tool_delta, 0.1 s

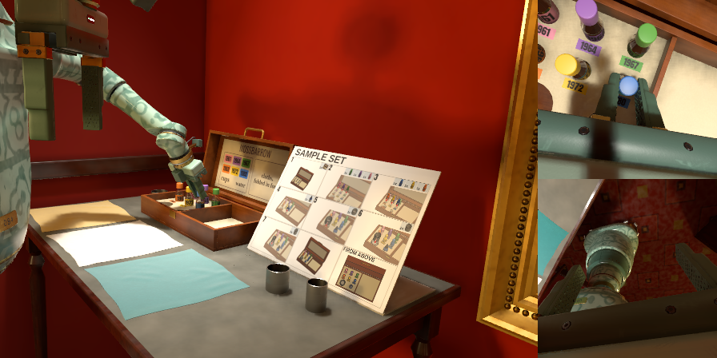R -209 41 466, 0 100 0, 1 0 -100, 110. L -198 313 1307, 34 86 37, 75 -1 -67, 20. Base. Camera 1200, 1 19 98, 100 -5 0

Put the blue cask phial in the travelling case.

R500500500 L501500500500500500517 B500500500
